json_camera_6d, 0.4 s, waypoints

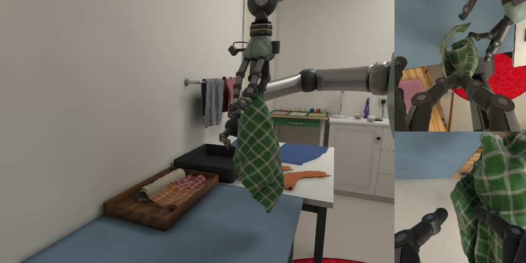R 129 45 862, -12 57 -81, 99 2 -13, 34, tips 0 -27 145, 23 101 130, 0 25 147, -23 103 129. L 171 -111 767, 0 98 19, 66 -15 74, 0, tips 0 8 146, 23 -78 145, 0 -8 149, -23 -87 141. Camera 448, 0 -98 -19
{"right": {"position": [0.129, 0.045, 0.862], "rotation": [0.059, 0.820, 0.570, 0.991, 0.019, -0.131], "gripper": 0.034, "thumb": [0.000, -0.027, 0.145], "index": [0.023, 0.101, 0.130], "middle": [0.000, 0.025, 0.147], "ring": [-0.023, 0.103, 0.129]}, "left": {"position": [0.171, -0.111, 0.767], "rotation": [-0.756, -0.124, 0.643, 0.655, -0.147, 0.741], "gripper": 0.000, "thumb": [0.000, 0.008, 0.146], "index": [0.023, -0.078, 0.145], "middle": [0.000, -0.008, 0.149], "ring": [-0.023, -0.087, 0.141]}}

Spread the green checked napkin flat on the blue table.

{"right": {"position": [0.129, 0.045, 0.861], "rotation": [0.059, 0.820, 0.569, 0.991, 0.019, -0.130], "gripper": 0.034, "thumb": [0.000, -0.027, 0.145], "index": [0.023, 0.103, 0.130], "middle": [0.000, 0.025, 0.146], "ring": [-0.023, 0.103, 0.128]}, "left": {"position": [0.171, -0.111, 0.767], "rotation": [-0.755, -0.124, 0.643, 0.655, -0.147, 0.741], "gripper": 0.000, "thumb": [0.000, -0.006, 0.140], "index": [0.023, -0.077, 0.146], "middle": [0.000, 0.015, 0.137], "ring": [-0.023, -0.087, 0.141]}}
